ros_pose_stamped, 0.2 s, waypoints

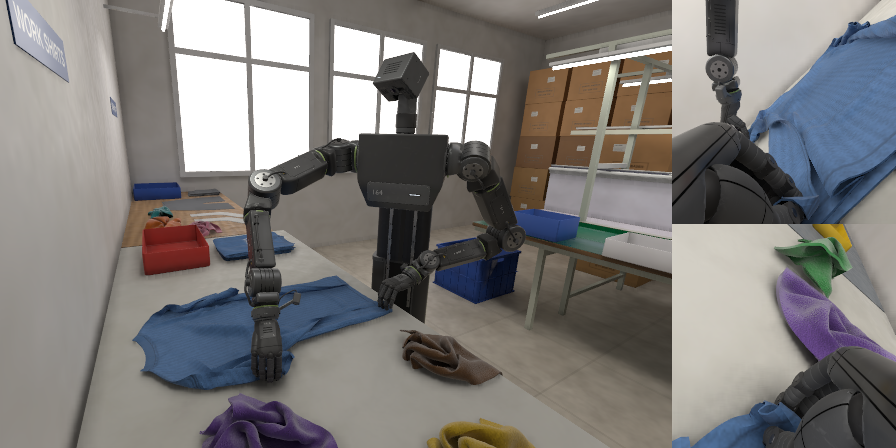R 596 -172 13, 0 0 -100, 83 56 0, 1, tips 14 36 102, 18 50 105, 3 50 105, -11 46 103, -24 47 92. L 203 -8 20, 32 -28 -91, -69 59 -42, 0, tips 13 -38 103, 17 -46 106, 3 -46 104, -10 -42 103, -24 -43 92. Base. Camera 1142 157 514, -92 -32 -24, -34 94 3
right_pose: {position: {x: 0.5963, y: -0.1720, z: 0.0131}, orientation: {x: 0.468, y: 0.884, z: 0.000, w: 0.000}}
right_gripper: {position: 0.0013}
right_thumb: {thumb_x: 0.0143, thumb_y: 0.0363, thumb_z: 0.1020}
right_index: {index_x: 0.0180, index_y: 0.0504, index_z: 0.1049}
right_middle: {middle_x: 0.0031, middle_y: 0.0500, middle_z: 0.1046}
right_ring: {ring_x: -0.0107, ring_y: 0.0455, ring_z: 0.1026}
right_little: {little_x: -0.0236, little_y: 0.0471, little_z: 0.0918}
left_pose: {position: {x: 0.2028, y: -0.0079, z: 0.0204}, orientation: {x: -0.407, y: 0.887, z: -0.197, w: 0.090}}
left_gripper: {position: 0.0000}
left_thumb: {thumb_x: 0.0133, thumb_y: -0.0376, thumb_z: 0.1025}
left_index: {index_x: 0.0174, index_y: -0.0464, index_z: 0.1056}
left_middle: {middle_x: 0.0034, middle_y: -0.0455, middle_z: 0.1043}
left_ring: {ring_x: -0.0105, ring_y: -0.0416, ring_z: 0.1026}
left_little: {little_x: -0.0237, little_y: -0.0428, little_z: 0.0916}
base: {forward: 0.0000, left: 0.0000, turn_left: 0.000}

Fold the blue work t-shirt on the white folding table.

right_pose: {position: {x: 0.5995, y: -0.1763, z: 0.0257}, orientation: {x: 0.468, y: 0.884, z: 0.000, w: 0.001}}
right_gripper: {position: 0.0000}
right_thumb: {thumb_x: 0.0142, thumb_y: 0.0462, thumb_z: 0.0979}
right_index: {index_x: 0.0174, index_y: 0.0412, index_z: 0.1017}
right_middle: {middle_x: 0.0036, middle_y: 0.0465, middle_z: 0.1033}
right_ring: {ring_x: -0.0107, ring_y: 0.0451, ring_z: 0.1025}
right_little: {little_x: -0.0236, little_y: 0.0470, little_z: 0.0918}
left_pose: {position: {x: 0.2028, y: -0.0078, z: 0.0226}, orientation: {x: -0.407, y: 0.887, z: -0.197, w: 0.090}}
left_thumb: {thumb_x: 0.0146, thumb_y: -0.0481, thumb_z: 0.0981}
left_index: {index_x: 0.0167, index_y: -0.0355, index_z: 0.1014}
left_middle: {middle_x: 0.0037, middle_y: -0.0433, middle_z: 0.1029}
left_ring: {ring_x: -0.0105, ring_y: -0.0407, ring_z: 0.1016}
left_little: {little_x: -0.0236, little_y: -0.0427, little_z: 0.0916}
base: {forward: 0.0001, left: -0.0001, turn_left: 0.000}
